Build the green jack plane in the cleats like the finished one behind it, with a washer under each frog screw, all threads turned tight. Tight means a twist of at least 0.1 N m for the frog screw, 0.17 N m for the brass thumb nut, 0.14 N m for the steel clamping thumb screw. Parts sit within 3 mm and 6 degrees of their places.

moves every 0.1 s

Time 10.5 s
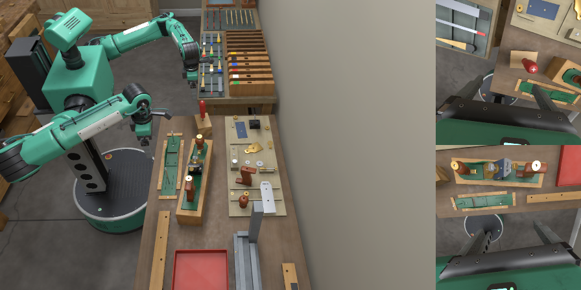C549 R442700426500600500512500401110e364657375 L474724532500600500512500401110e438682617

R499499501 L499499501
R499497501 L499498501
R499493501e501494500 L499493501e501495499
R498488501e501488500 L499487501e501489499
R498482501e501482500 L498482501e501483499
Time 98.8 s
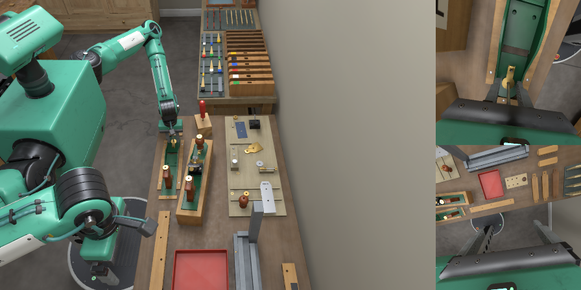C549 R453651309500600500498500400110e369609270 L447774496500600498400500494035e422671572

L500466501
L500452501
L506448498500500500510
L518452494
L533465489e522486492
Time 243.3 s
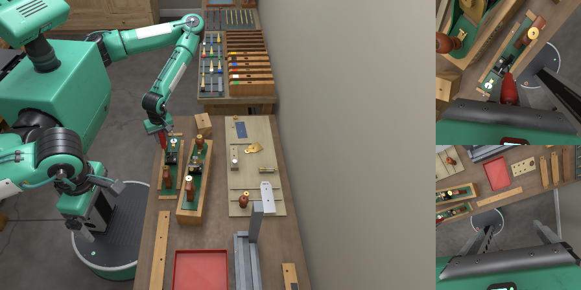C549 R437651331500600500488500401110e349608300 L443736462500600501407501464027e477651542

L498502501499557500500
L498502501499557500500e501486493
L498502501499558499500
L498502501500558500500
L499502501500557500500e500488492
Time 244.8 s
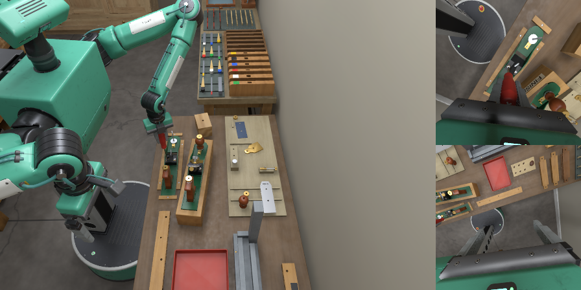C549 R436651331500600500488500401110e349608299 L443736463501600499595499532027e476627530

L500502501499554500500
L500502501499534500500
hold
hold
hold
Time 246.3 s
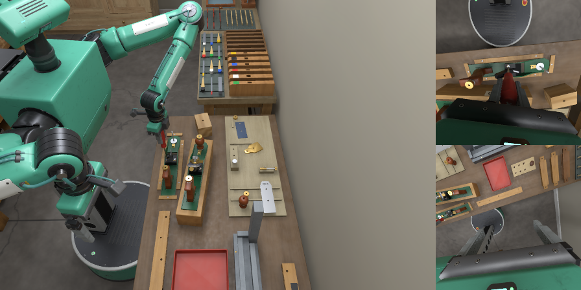C549 R437651331500600500488500401110e349608299 L443735462502600499515500599027e477635536

L499500500499444500500
L499500500500444500500
L499500501500444501500
L500499500500443501500e500513506
L500499501500442500500
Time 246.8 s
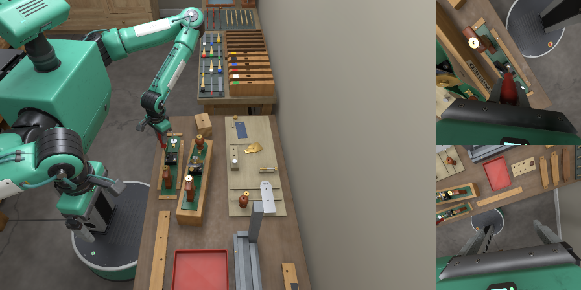C549 R437651331500600500488500401110e349608299 L443735462501600500421501561027e477643539

L500499501500443500500
L500500501500443500500e500513508
L500500501500444500500
L500499500499443500500
L499500501499443501500e497514508
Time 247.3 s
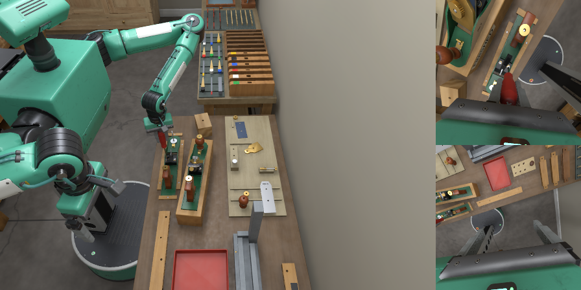C549 R437651331500600500488500401110e349608299 L444735462500600500408500460027e477651543

L499500502500443501500
L500499502500444500500
L500498501500445500500e497511508
L499500502500444500500
L499500501499443500500e497512507
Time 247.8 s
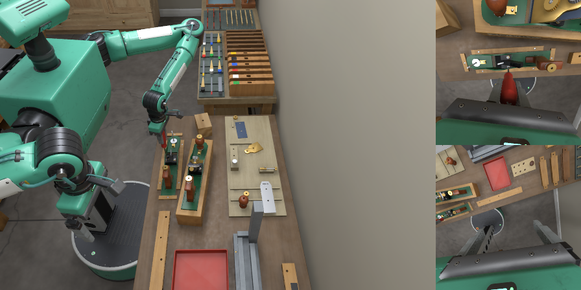C549 R437651331500600500488500401110e349608299 L444735462499600500489500401027e475657546

L499500502499443500500
L499499502500443500500
L499499502500447501500e497511506
L499500501499468500500
L499500501499488500500
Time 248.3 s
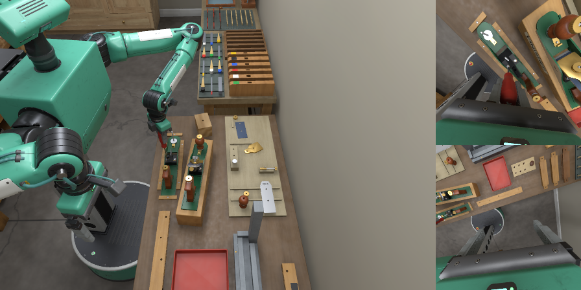C549 R437651331500600500488500401110e349608299 L444735463500600498566499424027e474663550

L499500501500498500500
hold
hold
L499500501
L499501502
L499503502
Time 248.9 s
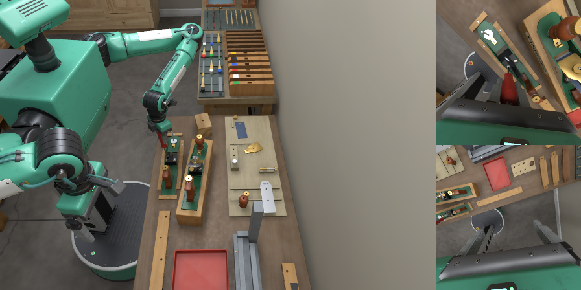C549 R437651331500600500488500401110e349608299 L444736463500600499566499425027e474664550

L499504501500502500500
L499503500500514500500
L499501500500528500500
L499501500500534500500
L499501500500535500500e503490496
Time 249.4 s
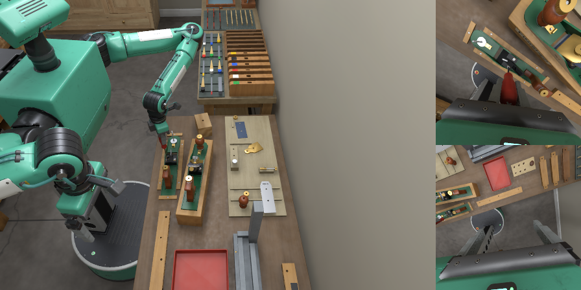C549 R437651331500600500488500401110e349608299 L444737463500600499538500407027e474663548

L499501500499536500500
L499501500499535500500
L499501500499535500500
L499501500500536500500e503489495
L499501500500536500500
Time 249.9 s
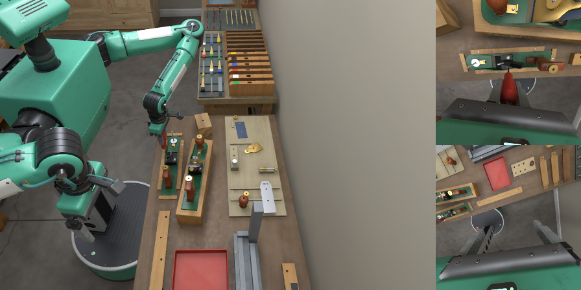C549 R437651331500600500488500401110e349608299 L444737462499600500473500404027e476657546

L499501500499535500500
L499501501499535500500
L498501501499535499500e501492495
L498501500500536499500
L499501500500536500500
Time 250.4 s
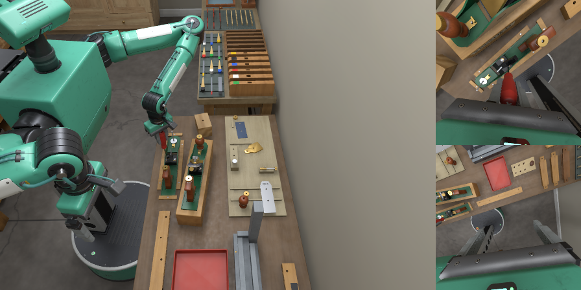C549 R437651331500600500488500401110e349609300 L443737462500600501420501440027e477652543

L499501501500535500500e501492495
L498501501499535500500
L499501501500535500500
L499501501500535500500e501491495
L499501501500535500500
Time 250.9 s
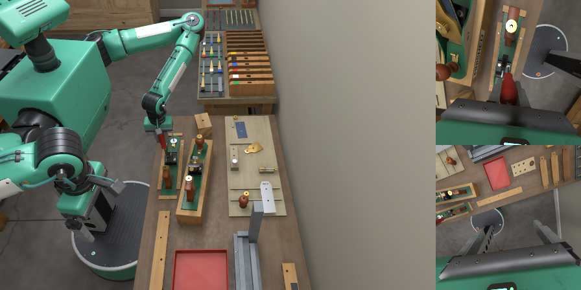C549 R437651331500600500488500401110e349608299 L443737462500600501400500502027e477648541

L498501501500535499500
L498501501500534499500
L499501501500535500500e501490496
L499501502500535500500
L499501502499535500500
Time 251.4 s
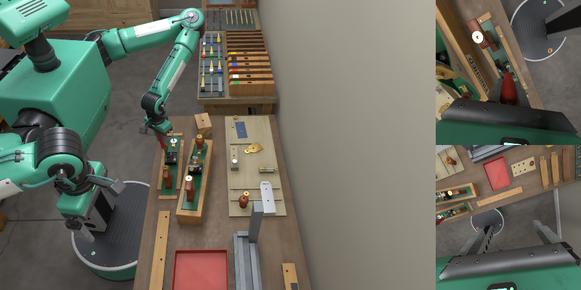C549 R437651331500600500488500401110e349608299 L443737462501600501422501563027e477643538

L499501501500535500500e500492494
L499501501500535500500
L499501501500535499500
L499501502499535499500e499489495
L499501502499535500500
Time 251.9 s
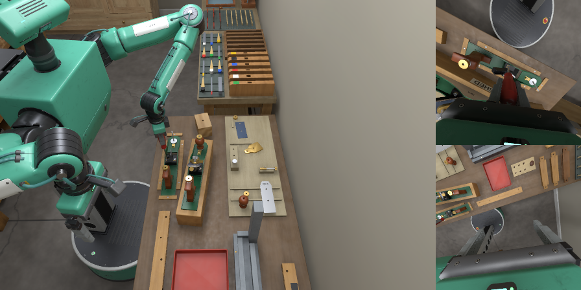C549 R437651331500600500488500401110e349608299 L443737462502600500476501597027e477637536

L499501501500535500500
L499501501500535499500
L499501501500535500500
L500501502500535500500
L500501502499535500500
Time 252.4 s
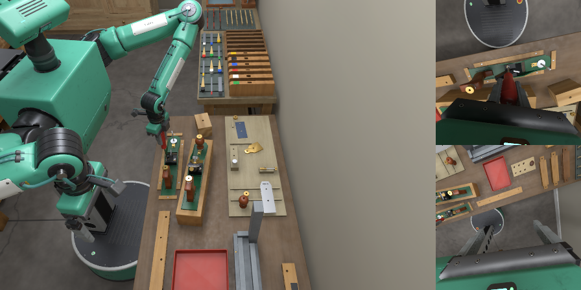C549 R437651331500600500488500401110e349608299 L443737463502600499541500591027e477632533

L499500502499535500500e498490495
L499500501500535499500
L499500501500535499500
L500500501500533500500
L499499501500496500500
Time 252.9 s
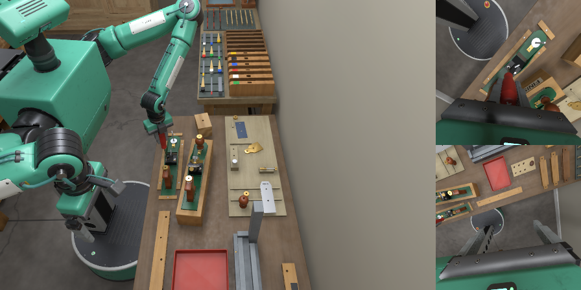C549 R437651331500600500488500401110e349608299 L443737463501600499587500549027e476627530

hold
hold
hold
hold
L499501501500507500500
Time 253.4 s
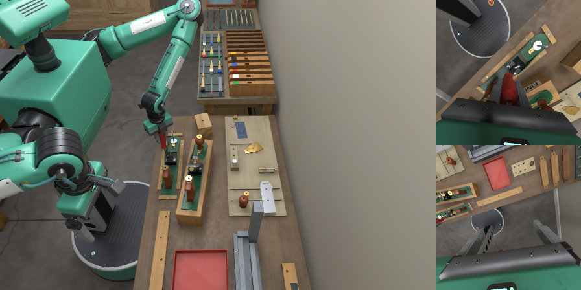C549 R437651331500600500488500401110e349608299 L443737463501600499579500561027e476628531

L499502501500515500500
L500502501500518500500
L500502501500517500500e501503502
L499502501500511500500
L499502502499505500500
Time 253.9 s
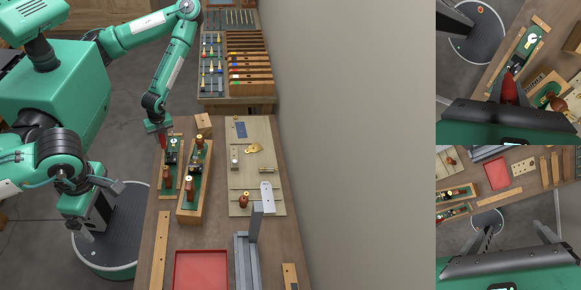C549 R437651331500600500488500401110e349608299 L443737463501600499592499539027e476628530

hold
hold
L499490501
L500478502500499500500
L504470507500487500500
